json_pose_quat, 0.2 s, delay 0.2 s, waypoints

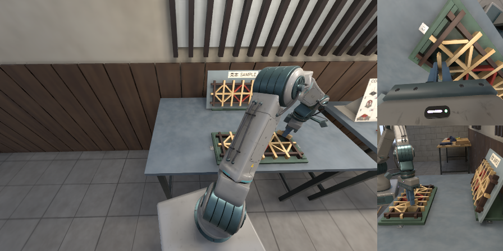R 284 -510 76, 0 0 -100, -52 86 0, 9. Base. Camera 0 127 622, 66 -19 -73, -28 -96 0
{"arm": {"position": [0.284, -0.510, 0.076], "rotation": [0.001, -0.269, 0.963, -0.002], "gripper": 0.009}, "base": [0.000, 0.000, 0.000]}

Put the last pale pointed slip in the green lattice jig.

{"arm": {"position": [0.279, -0.516, 0.071], "rotation": [-0.002, -0.264, 0.964, -0.002], "gripper": 0.000}, "base": [0.000, 0.000, 0.001]}
